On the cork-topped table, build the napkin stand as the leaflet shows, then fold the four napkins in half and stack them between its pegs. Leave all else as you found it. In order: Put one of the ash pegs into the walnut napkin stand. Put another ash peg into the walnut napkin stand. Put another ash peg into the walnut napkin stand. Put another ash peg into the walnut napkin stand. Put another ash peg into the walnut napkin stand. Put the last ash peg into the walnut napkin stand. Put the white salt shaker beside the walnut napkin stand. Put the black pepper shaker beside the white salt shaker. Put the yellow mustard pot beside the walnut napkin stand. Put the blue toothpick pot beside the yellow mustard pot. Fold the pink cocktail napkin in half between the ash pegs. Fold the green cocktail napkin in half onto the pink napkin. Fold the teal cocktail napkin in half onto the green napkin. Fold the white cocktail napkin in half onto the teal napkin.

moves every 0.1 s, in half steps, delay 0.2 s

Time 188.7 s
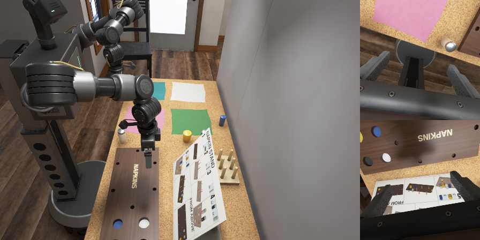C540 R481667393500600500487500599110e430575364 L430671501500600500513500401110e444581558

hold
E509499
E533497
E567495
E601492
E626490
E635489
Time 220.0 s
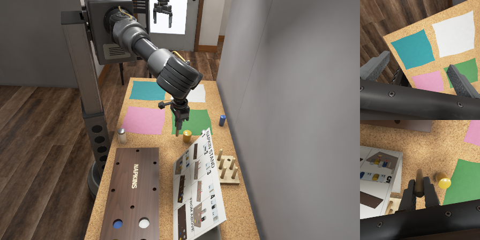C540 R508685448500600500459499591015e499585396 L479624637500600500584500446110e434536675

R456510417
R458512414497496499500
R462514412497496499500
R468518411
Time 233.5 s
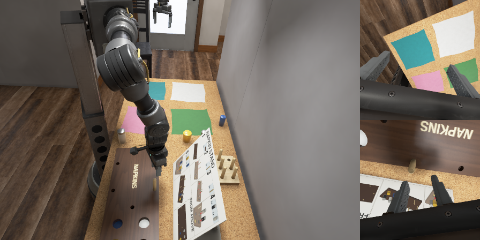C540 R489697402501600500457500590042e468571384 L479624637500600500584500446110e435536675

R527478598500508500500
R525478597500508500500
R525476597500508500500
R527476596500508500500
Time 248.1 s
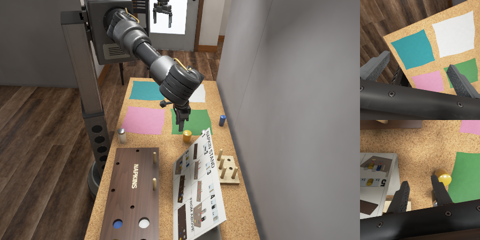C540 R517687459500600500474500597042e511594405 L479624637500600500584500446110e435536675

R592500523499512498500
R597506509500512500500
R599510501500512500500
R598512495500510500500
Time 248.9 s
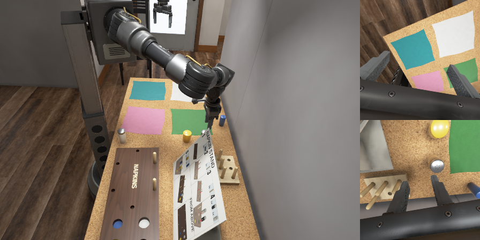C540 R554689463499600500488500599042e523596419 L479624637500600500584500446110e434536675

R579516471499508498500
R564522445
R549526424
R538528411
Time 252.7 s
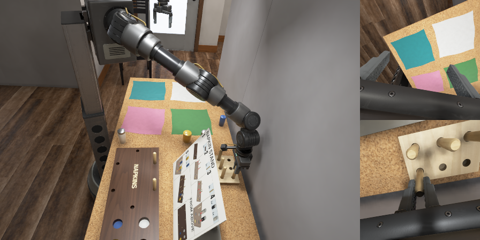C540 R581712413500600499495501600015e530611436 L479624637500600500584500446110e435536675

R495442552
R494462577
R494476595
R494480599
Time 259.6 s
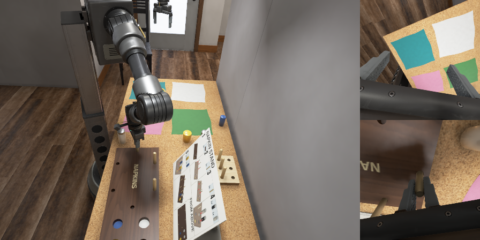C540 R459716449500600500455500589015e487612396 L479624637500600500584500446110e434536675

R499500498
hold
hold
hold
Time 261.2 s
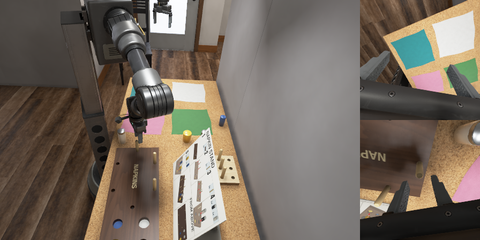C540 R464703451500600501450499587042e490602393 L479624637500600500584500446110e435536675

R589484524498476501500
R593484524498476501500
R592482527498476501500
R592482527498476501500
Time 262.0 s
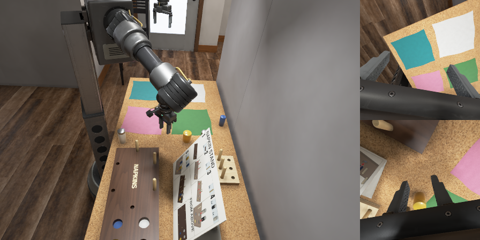C540 R499696460500600501426499567042e508601404 L479624637500600500584500446110e435536675

R591494530500474500500
R593498529500472500500
R595500528500472500500
R595500528500472500500
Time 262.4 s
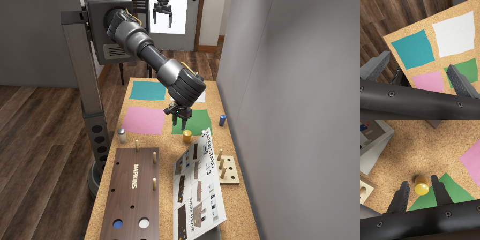C540 R517695466500600500416499554042e515600410 L479624637500600500584500446110e434536675

R594498526500472500500
R594498526499472498500
R594500526499472498500e536496544
R592504523499476498500
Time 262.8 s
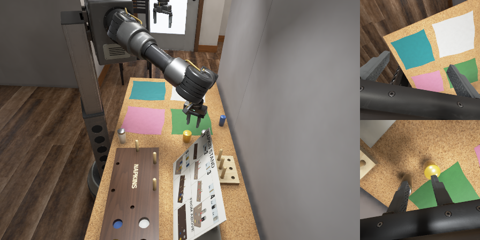C540 R535694471499600500407499536042e521601417 L479624637500600500584500446110e434536675

R590510515500480500500
R589522502502486499500
R587532490
R584540480
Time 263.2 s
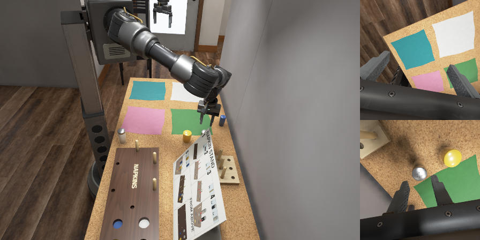C540 R552696474499600500403499523042e527601425 L479624637500600500584500446110e435536675

R581544474
R567550464
R545556452
R524560441
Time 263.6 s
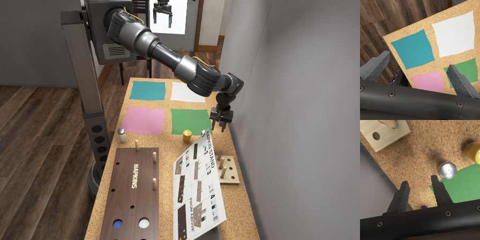C540 R568705469499600501402499522042e530605432 L479624637500600500584500446110e435536675

R511558429
R497546423
R486530415
R482516420
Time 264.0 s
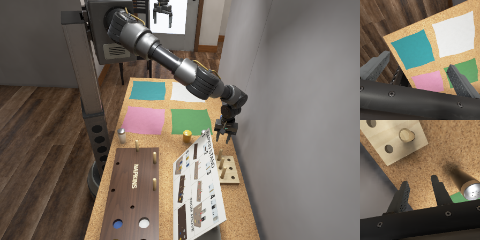C540 R571715456499600501402499522042e528610432 L479624637500600500584500446110e435536675

R483506430
R487502453
R493500468
R496500484
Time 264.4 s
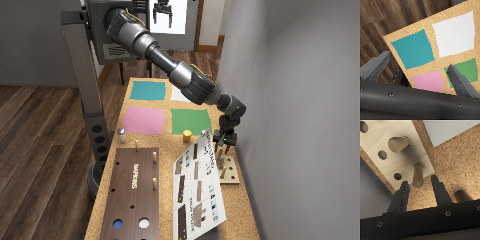C540 R567718443500600501402500522042e523609425 L479624637500600500584500446110e435536675

hold
hold
hold
R500498500500500500460
R500498500500500500460
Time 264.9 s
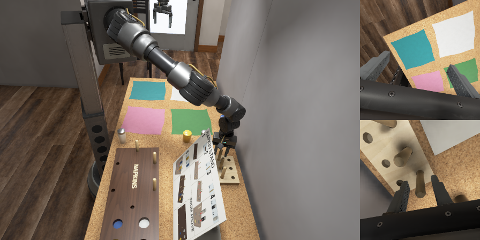C540 R567718441500600501402500522042e523609423 L479624637500600500584500446110e435536675

R500500500500500500460
hold
R500500500500500500472
hold
hold
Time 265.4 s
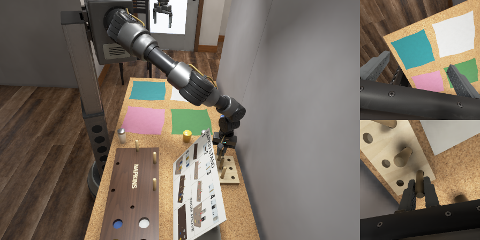C540 R567718441500600501403500522015e523609423 L479624637500600500584500446110e435536675

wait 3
R500492500
R500482500e504482494
R500464500
R500452504
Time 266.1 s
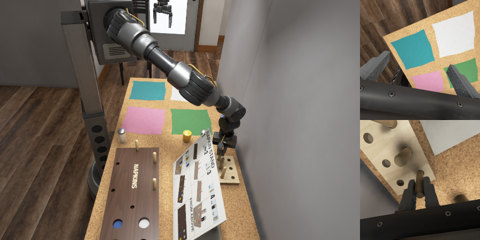C540 R567716441500600501402500522015e523608423 L479624637500600500584500446110e435536675

R505448522
R509454545
R517468572
R520476588498500501500
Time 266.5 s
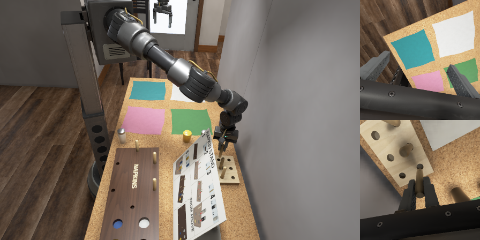C540 R568707444500600501403500522015e523602421 L479624637500600500584500446110e434536675

R514470589
R503454581
R492438572
R481430564
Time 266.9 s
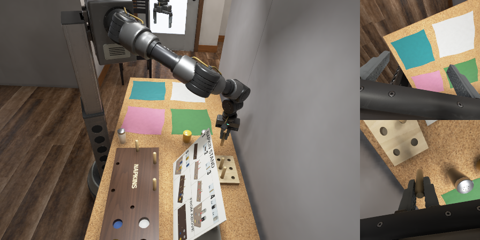C540 R571701461500600500403500522015e529602428 L479625637500600500584500446110e434536675

R458438550
R439452540
R420466527
R410474521e488476472
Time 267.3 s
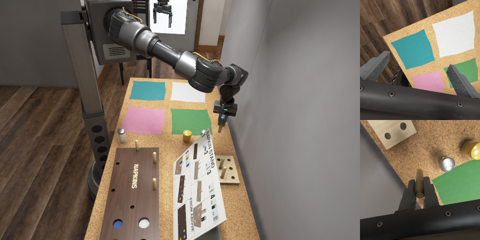C540 R564689471500600500403500522015e529597428 L479624637500600500584500446110e435536675

R401482512e487472471
R399484504
R398488489
R401494477
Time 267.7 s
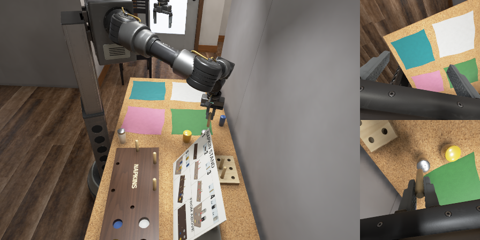C540 R549685474501600500403501522015e528594424 L479624637500600500584500446110e434537675

R401498468
R402498467
R401496465
R404496466
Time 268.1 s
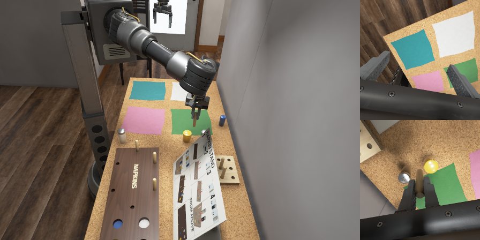C540 R528684470500600500403500522015e520593414 L479624637500600500584500446110e434537675

R407498458
R416500449
R430500432
R443500419
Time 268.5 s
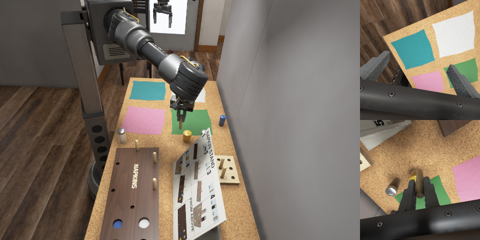C540 R510683462500600500403500522015e511593405 L479624637500600500584500446110e434537675

R449502409
R449502409
R449502409
R450500411
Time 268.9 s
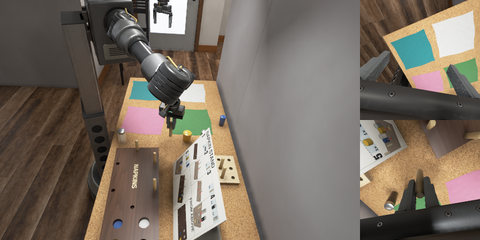C540 R499684446500600500403500522015e493586392 L479624637500600500584500446110e434537675

R450500411
R450500411
R450500411e400446479
R452502410
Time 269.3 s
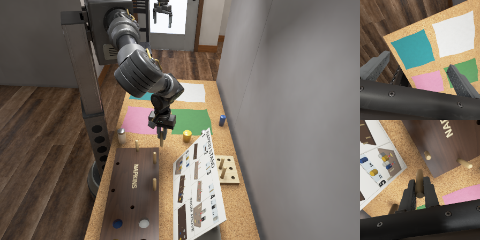C540 R489684429500600500403500522015e473573385 L479624637500600500584500446110e434537675

R452502410
R452502410
R454506409
R460512408e442480500
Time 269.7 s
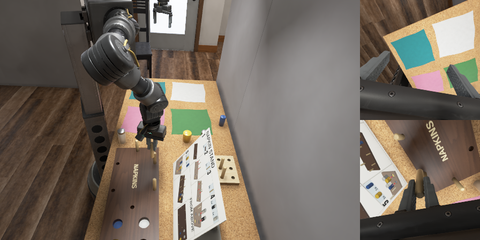C540 R480684412500600500403500522015e456564383 L479624637500600500584500446110e434537675

R466518407e453492499
R471522407
R472526404
R472526404
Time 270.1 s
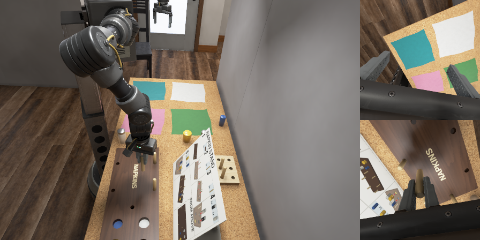C540 R473688394500600500402500522015e447562383 L479624637500600500584500446110e435536675

R473528406
R473530413
R480544429
R487556453e512554494
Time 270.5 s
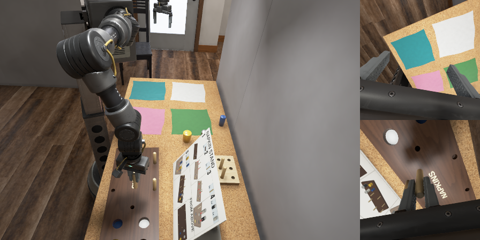C540 R467693376500600500403500522015e446565383 L479624637500600500584500446110e435536675

R494560476e502558495
R500548487e453566497
R499540498e420578505
R497532504e423574508
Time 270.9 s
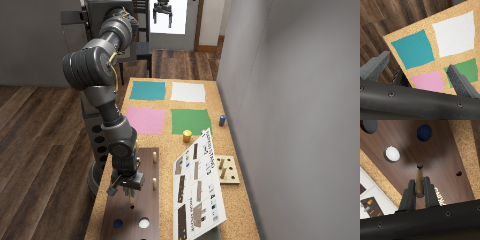C540 R466704370500600500402500522015e445575382 L479624637500600500584500446110e434536675

R496524506e461550507
Re484522504
hold
hold
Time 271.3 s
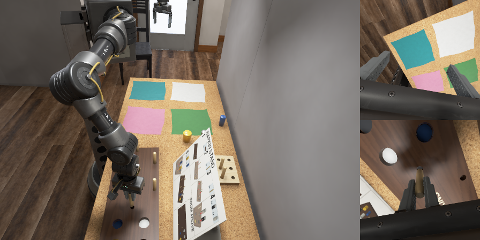C540 R465709370500600500403500522015e435586383 L479624637500600500584500446110e435536675

R500500500
hold
R497502499
R500506500e492514502
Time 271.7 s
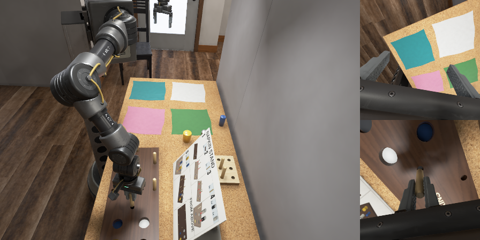C540 R465709370500600500403500522015e435586383 L479624637500600500584500446110e434536675

R500510500e488520504
R501512502e487522505
R498512501e487522505
R497512499e487522505
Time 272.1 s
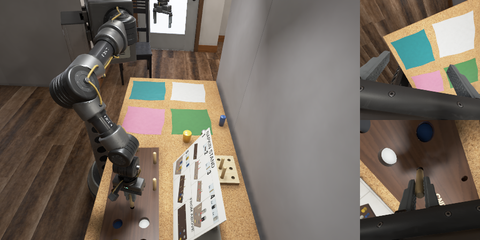C540 R465710370500600500402500522015e433589384 L479624637500600500584500446110e434536675

R499510498e491520505
R499510498e489518505
R500512500e489522505
R500512500e489522505
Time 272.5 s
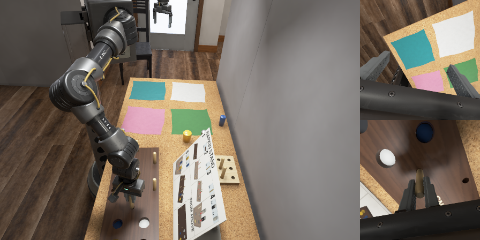C540 R465713370500600500403500522015e431593385 L479624637500600500584500446110e435536675

R500510500e494518505
R500510500e494518505
R499512498e494520505
R499512498e494522505
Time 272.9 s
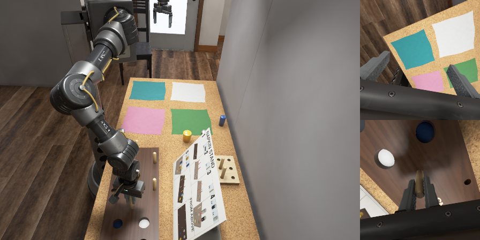C540 R465714370500600500402500522015e430596385 L479624637500600500584500446110e434536675

R499510498e494518505
R499510498e494518505
R499512498e494518505
R499514498e495522507
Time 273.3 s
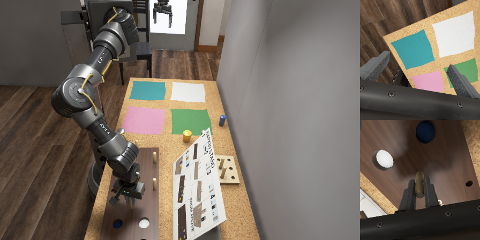C540 R465717370500600500403500522015e428601387 L479624637500600500584500446110e435536675

R499502498e500500500
hold
hold
hold
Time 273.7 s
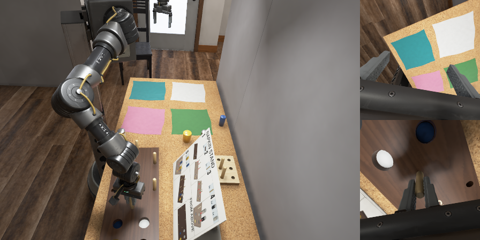C540 R465717370500600500402500522015e428601387 L479625637500600500584500446110e435536675

hold
hold
R500502500500500500527
hold
